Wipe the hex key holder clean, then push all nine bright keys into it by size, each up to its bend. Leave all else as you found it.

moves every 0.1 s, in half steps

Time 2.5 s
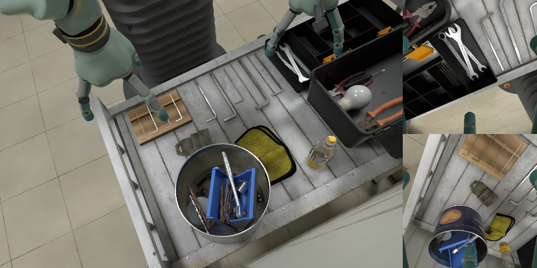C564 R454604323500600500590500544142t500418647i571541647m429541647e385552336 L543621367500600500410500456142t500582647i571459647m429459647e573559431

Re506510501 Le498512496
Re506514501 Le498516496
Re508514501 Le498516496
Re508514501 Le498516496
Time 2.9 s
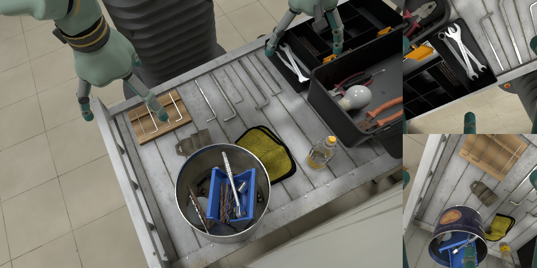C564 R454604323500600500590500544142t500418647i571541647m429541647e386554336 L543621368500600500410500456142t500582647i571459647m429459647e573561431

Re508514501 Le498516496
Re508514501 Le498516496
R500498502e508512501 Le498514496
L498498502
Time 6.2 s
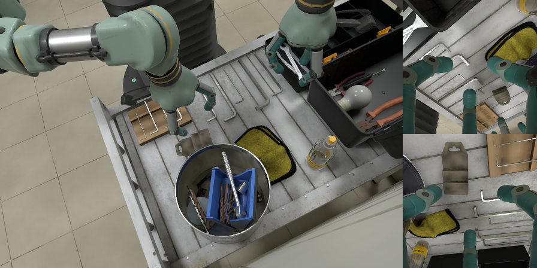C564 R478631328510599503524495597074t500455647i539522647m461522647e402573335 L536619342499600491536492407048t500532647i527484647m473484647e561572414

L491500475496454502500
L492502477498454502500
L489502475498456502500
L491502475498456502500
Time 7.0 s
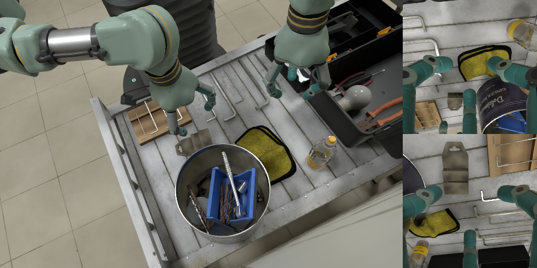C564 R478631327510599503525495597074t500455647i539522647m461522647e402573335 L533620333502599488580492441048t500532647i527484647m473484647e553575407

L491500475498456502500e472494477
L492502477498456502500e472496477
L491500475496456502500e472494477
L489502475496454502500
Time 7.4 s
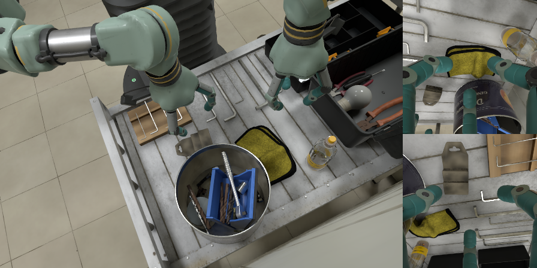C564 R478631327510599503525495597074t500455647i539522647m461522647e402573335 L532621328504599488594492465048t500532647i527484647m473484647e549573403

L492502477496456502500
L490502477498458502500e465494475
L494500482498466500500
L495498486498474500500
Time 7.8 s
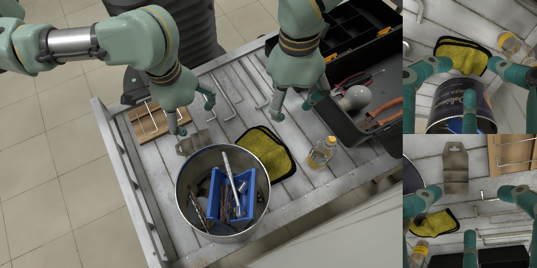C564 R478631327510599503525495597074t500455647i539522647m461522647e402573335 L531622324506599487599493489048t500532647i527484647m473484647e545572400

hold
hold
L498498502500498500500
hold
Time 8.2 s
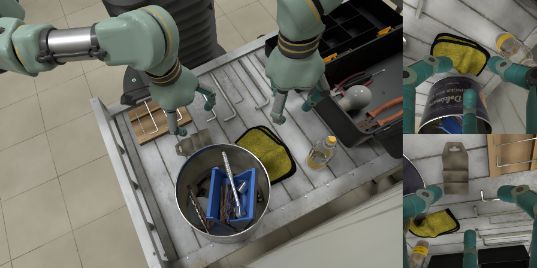C564 R478631327510599503525495597074t500455647i539522647m461522647e402573335 L530622323506599487600493494048t500532647i527484647m473484647e544572399

hold
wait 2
R500496504 L500496504
R500494504 L501494506
hold
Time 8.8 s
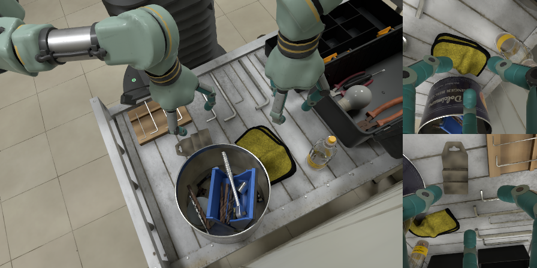C564 R478631328510599503525495597074t500455647i539522647m461522647e402573335 L531622323506599488600493494048t500532647i527484647m473484647e544572399

hold
hold
R507522493496500498500
R515550484492500497500
R522580476488500497500
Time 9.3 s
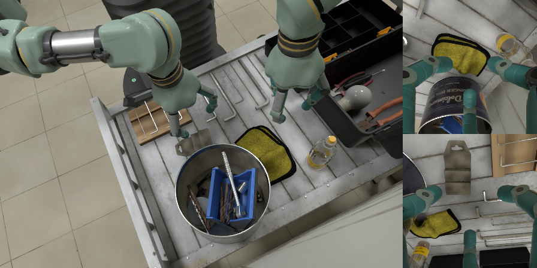C564 R479634326511599501524497597074t500455647i539522647m461522647e403575336 L531621323506599488600493494048t500532647i527484647m473484647e544572399

R523594474486502497500
R518592480
R509578491
R502554498498500498500
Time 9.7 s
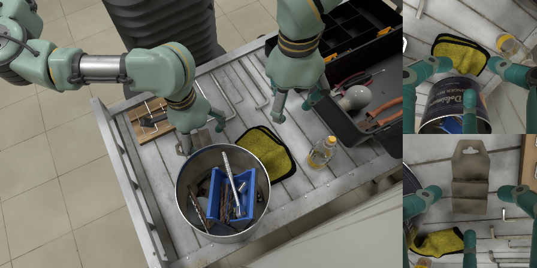C564 R483650322512599495525502597074t500455647i539522647m461522647e407584337 L531622323506599488600493494048t500532647i527484647m473484647e544572399

R500536502
R498518502
hold
hold
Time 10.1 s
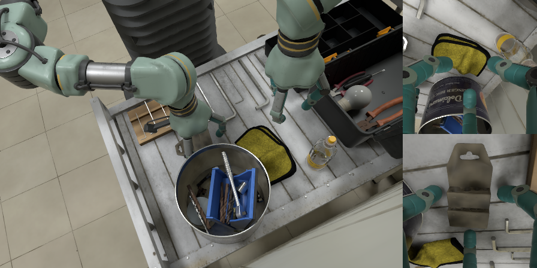C564 R483655322512599495525502597074t500455647i538522646m461522647e407587338 L531621323506599488600493494048t500532647i527484647m473484647e544572399

Rt500508500i493496500m507496500
Rt500512500i490494500m510494500
Rt500512500i490494500m510494500
Rt500510500i490494500m510494500
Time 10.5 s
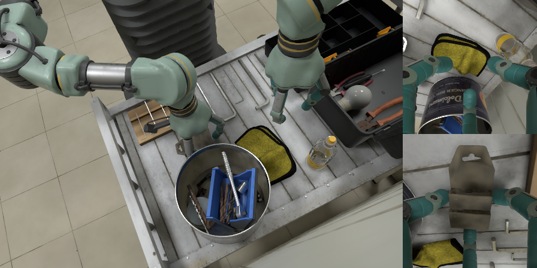C564 R483655322512599495525502597054t500465647i531518646m471517647e407587338 L531622323506599488600493494048t500532647i527484647m473484647e544572399

Rt500502499i497498499m503498499
Rt500507497i491494497m507496497
Rt500512495i484490494m513493494
hold
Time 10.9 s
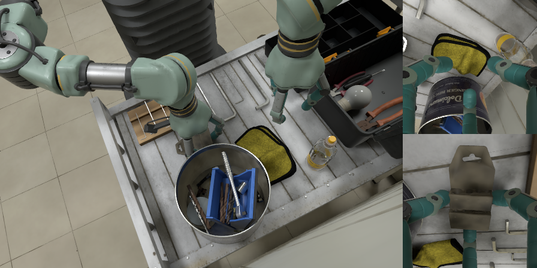C564 R483655322512599495525502597050t500466646i530518646m474515645e407588338 L531622323506599488600493494048t500532647i527484647m473484647e544572399

R500494502m511494496
R500490502i485489495
R500486502
R500482502
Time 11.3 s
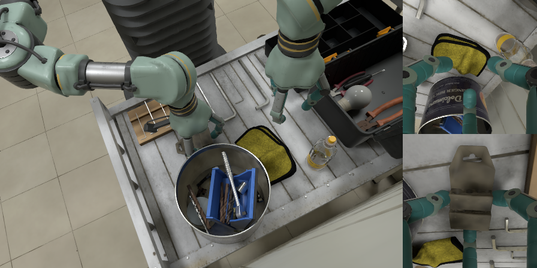C564 R483654322512599495525502597050t500467646i530519646m474515645e407587338 L531622323506599488600493494048t500532647i527484647m473484647e544572399

R498484502
hold
hold
Ri486488495
hold
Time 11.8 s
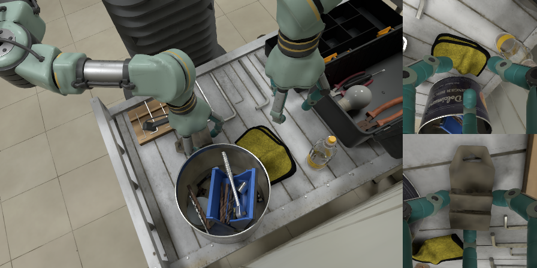C564 R483653322512599495525502597050t500467646i530518646m474515645e406586337 L531622323506599488600493494048t500532647i527484647m473484647e544572399

hold
R507496509500492500500 L493498495
R516496516500482500500 L489500487
R527494525500472502500 L484502482
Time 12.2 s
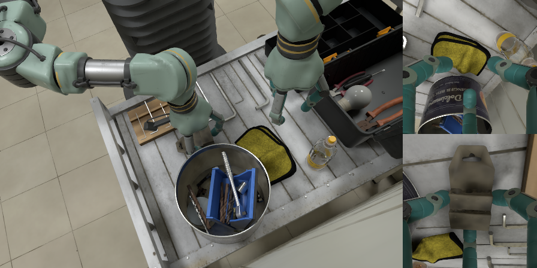C564 R484653323513599495521502598050t500466646i530518646m474515645e407586337 L530622322506599488600493494048t500532647i527484647m473484647e542572398

R531494531500464502500 L486502483
R533494533500462502500 L489500489
R531498533500464502500 L496498496
R522504522500474500500i486487494m511495496
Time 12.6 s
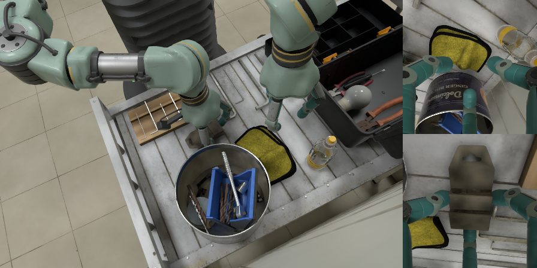C564 R489652328512599498499502600050t500466646i530518646m474515645e413585338 L528622319506599488600493494048t500532647i527484647m473484647e539572396

R512510515
R503512506
R498512504t500509498i489491496m507496498
Rt500503499i496497499m502499499
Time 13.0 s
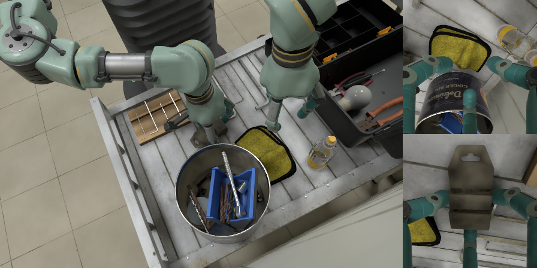C564 R491655330512599499493502600050t500466646i531517646m475515645e414586339 L528622319506599488600493494048t500532647i527484647m473484647e539572396

R498502502t500499500i500501500m499500500
Rt500498500i502501500m498501500
Rt500497500i503501500m497502500
Rt500496500i503502500m496502500
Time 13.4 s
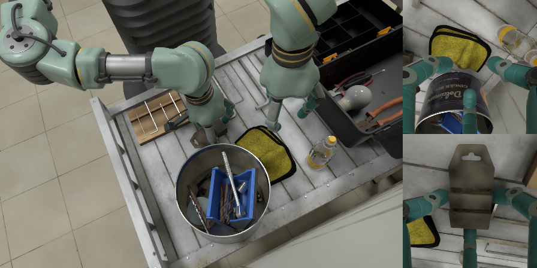C564 R491655330512599499493502600055t500463646i533519646m472516645e414586339 L528622319506599488600493494048t500532647i527484647m473484647e539572396

Rt500495500i504502500m493504501
Ri504502500m493504501
Ri504502500
hold
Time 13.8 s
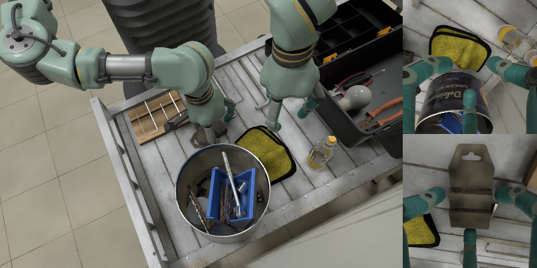C564 R491655330512599499493502600066t500459646i536521646m465520646e414586339 L528622319506599488600493494048t500532647i527484647m473484647e539572396

R500496502
R500486502i502502501
R498472502i501501501
R494462499504498496500i499499500
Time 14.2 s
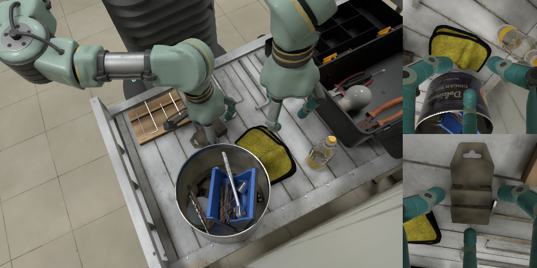C564 R491653330512599499493502600069t500459646i539523647m464521646e414585338 L528622319506599488600493494048t500532647i527484647m473484647e539572396

R489462495509500489500t500504501i496498500m503498501
R481470490518500480500t500511501i490494500m510494501
R477482488523500474500t500512500i490494500m510494500
R472490485527500471500t500513500i489494500m511493500
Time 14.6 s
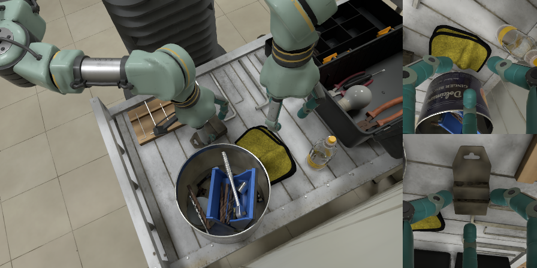C564 R488648328524597510493492599048t500469647i530517647m473516647e407586337 L528622319506599488600493494048t500532647i527484647m473484647e539572396

R470494483527500469500t500513500i489494500m512493500
R470494483527500467500t500511500i489494500m510494500
R470494483527500467500t500506500i491494500m506497500
R475494487523500472500i495497499m503498499
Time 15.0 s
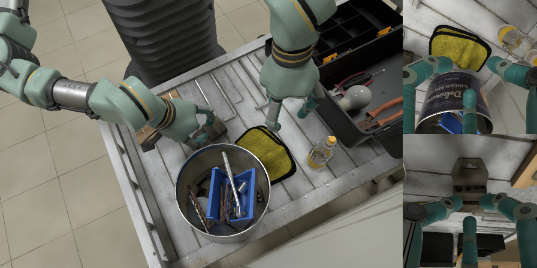C564 R484647326542587525490477597023t500481647i518510647m483510647e395592338 L528622319506599488600493494048t500532647i527484647m473484647e539572396

R481496490518500478500t500503499m504498499
R489496495511500487500t500501500i498499500m501499500
R496500498 L500498504
R500508502t500499500
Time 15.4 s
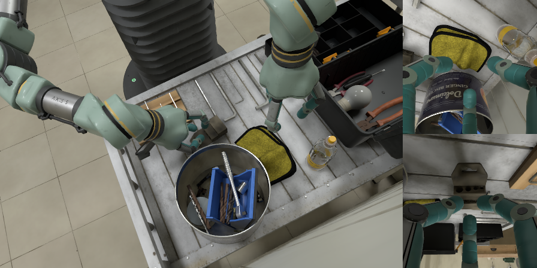C564 R482647324548582531488471595020t500482647i516509647m485509647e391596339 L528622319506599488600493494048t500532647i527484647m473484647e539572396

R500520504
R500532504
R500536502
R500534502
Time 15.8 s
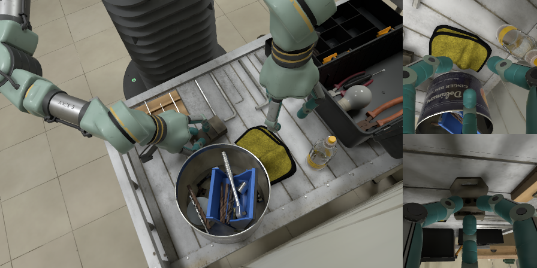C564 R482653324548582531488471595020t500482647i515509647m484509647e392598340 L528622319506599488600493494048t500532647i527484647m473484647e539572396

R500524502
R498518502
R498514504
hold
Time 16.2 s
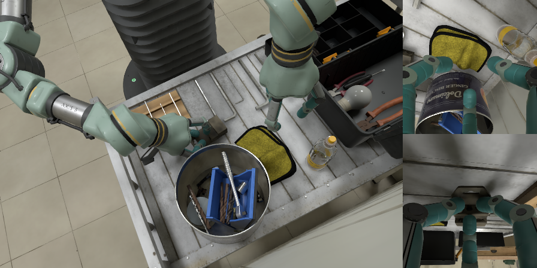C564 R482655324549582530487472595017t500485645i514510646m484509647e392600340 L528622320506599487600493494048t500532647i527484647m473484647e539572396

Rt500497502
Ri503499501
Rt500495503i504499501
Rt500494503
Rt500493503i505499501 L500502502
L498522498
Rt500492503i505499501 L495548494
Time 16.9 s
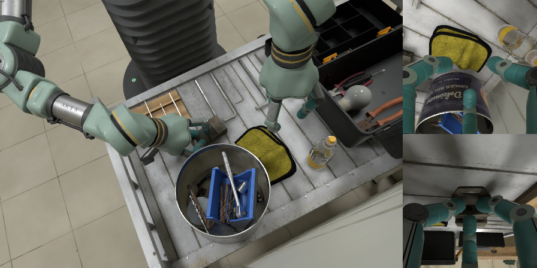C564 R482655324549582530488472595017t500485645i514509646m484509647e392600340 L528623319506599488600493494048t500532647i527484647m473484647e538572396

Rt500491504 L491578491
Ri506499502 L491598489
Rt500490504 L487606489e465558489
Rt500490504i506499502 L487602491e463552490
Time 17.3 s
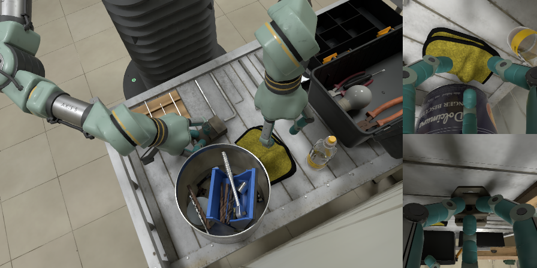C564 R482655324549582530488472595017t500485645i514509646m484509647e392600340 L526639317506599488600493494048t500532647i527484647m473484647e534582394

L487586493
Rt500489504 L490568497
Ri507500502 L494548501
Rt500488505 L498532502
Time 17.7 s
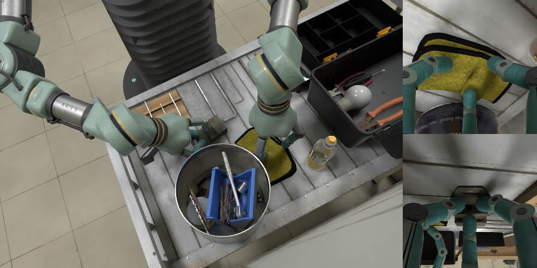C564 R482655324549582530488472595018t500484646i515508646m484509647e392600340 L524653316506599488600493494048t500532647i527484647m473484647e529588393

Rt500488505 L500516502
Rt500487505i507500503
Ri507501503 L500502502
Lt500495500i497502501m504502500
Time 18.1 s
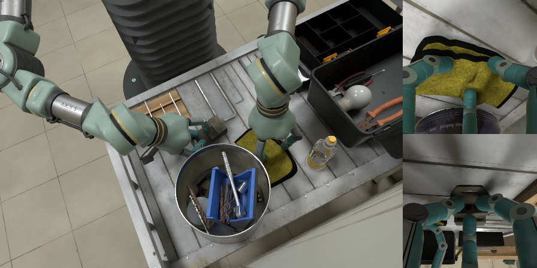C564 R482655324549582530488472595019t500483646i515508646m484509647e392600340 L524655316506599488600493494047t500532647i527485646m473484647e529589393

Rt500487504
Ri507502503 Lt500494500i496502501m504503500
Lt500494500i496502500m504503500
Rt500486505 Lt500494500i496502500m504503500
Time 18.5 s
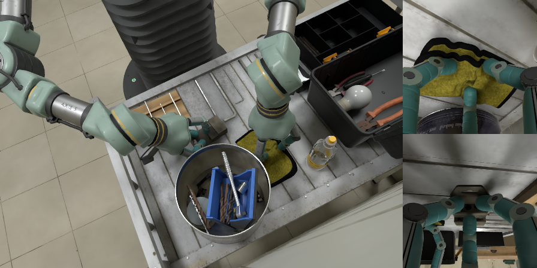C564 R482655324549582531487472595019t500483646i515508646m484509647e392600340 L524655316506599488600493494036t500525647i522488646m477487647e528589393

Ri507503503 Lt500494500i496502500m505502500
Rt500486504 Lt500494500i497502501m505502500
Lt500494500i497502501m505502500
Lt500494500i496502501m505503500
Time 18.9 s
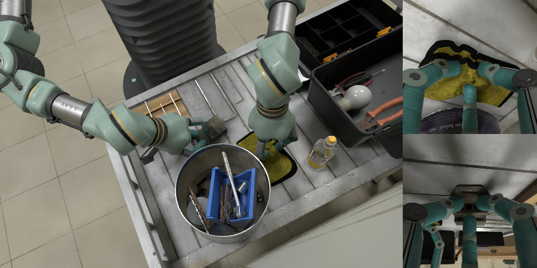C564 R482655324549582531487472595020t500482646i516508647m484509647e392600340 L524655316506599488600493494024t500518647i517490647m482489647e528589393

Lt500494500i496502500m505503500
Lt500494500i495503500m505503500
Rt500488504i506503503 Lt500494499i495503499m506503499
Lt500493499i495503500m506504499
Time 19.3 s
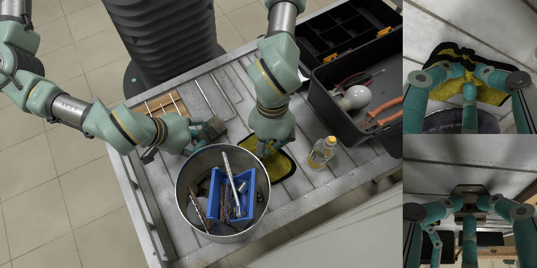C564 R482655324549582531487472595020t500482646i516508647m484509647e392600340 L524655316506599487600493494014t500513648i513492647m485491648e529589393

Lt500493499i495503500m507504499
Rt500489504i507503502 Lt500498499i494504499
Lt500491496i491505495m510506495
Lt500480489i478513485m523513485
Rt500489504 Lt500471482i469519474m533519473
Rt500489504 L500500504t500469479i466520470m535520469
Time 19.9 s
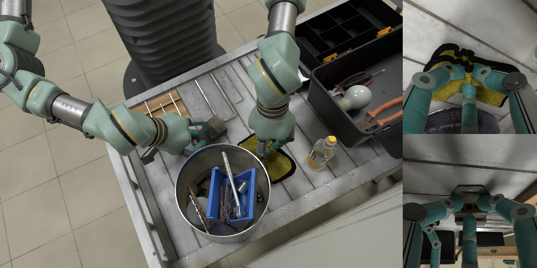C564 R482655324549582530487472595020t500482646i516510647m484509647e392600340 L524655316506599487600493494007t500509647i510493647m489493647e529589393

Rt500490504i506502502 L500490504i467520471m534520471
L499478506t500471480m533520471
L497458508
Ri506501502 L497440512
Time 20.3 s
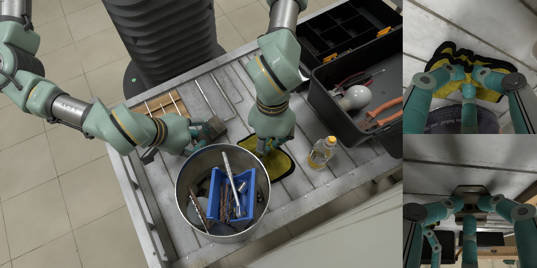C564 R482655324549582530487472595020t500483646i516510647m484509647e392600340 L524652316506599488600493494006t500509647i509493647m490493647e530588393

L495426513
Rt500490503 L495426515
L495438513
Ri506500502 L497456508
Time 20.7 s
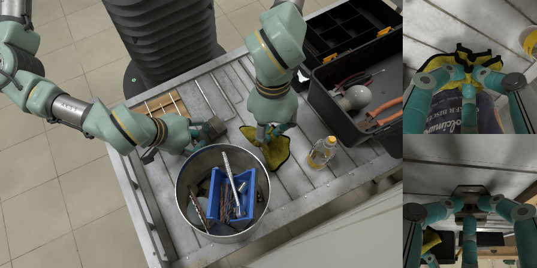C564 R482655324549582530487472595020t500482646i516510647m484509647e392600340 L523640318506599487600493494006t500509647i509493647m490493647e535581395

L499476506
hold
hold
hold
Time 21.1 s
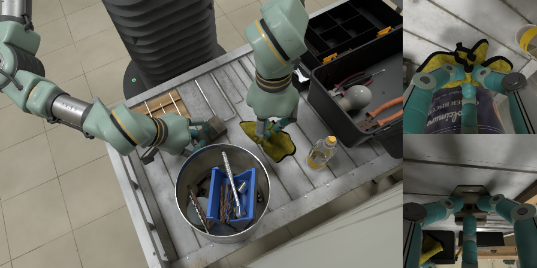C564 R482655324549582530487472595020t500482646i516510647m484509647e392600340 L523637319506599488600493494006t500509647i509493647m490493647e536580395

hold
Rt500491504i506500502
L500500500
hold
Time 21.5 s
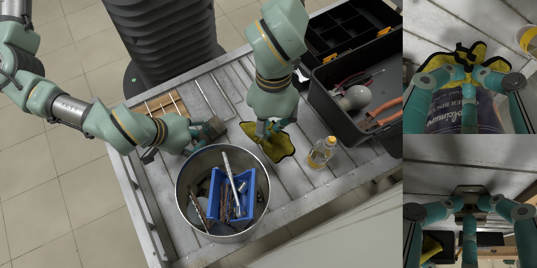C564 R482655324549582530487472595020t500482646i516510647m484509647e392600340 L523637319506599488600493494006t500509647i509493647m490493647e536580395

hold
hold
Ri505499502
Rt500491503
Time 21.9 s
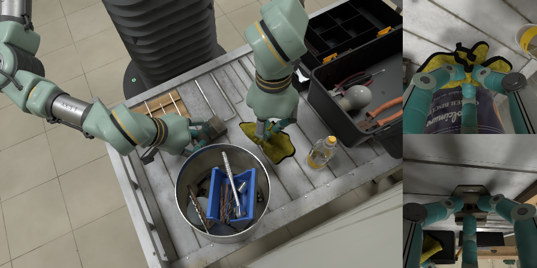C564 R482655324549582530488472595020t500483646i516510647m484509647e392600340 L523637318506599488600493494006t500509647i509493647m490493647e536580395

hold
L498498502
L483500512497502506500
L464502522491502515500
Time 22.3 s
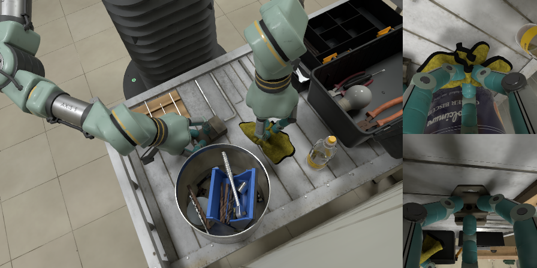C564 R482655324549582530487472595020t500482646i516510647m484509647e392600340 L522637319505599487600494493006t500509647i509493647m490493647e536580395

Rt500492504i505499502 L441504536487502525500
L424504546481502532500
Ri505498502 L413504551480504536500
Rt500492503 L409506553480504538500
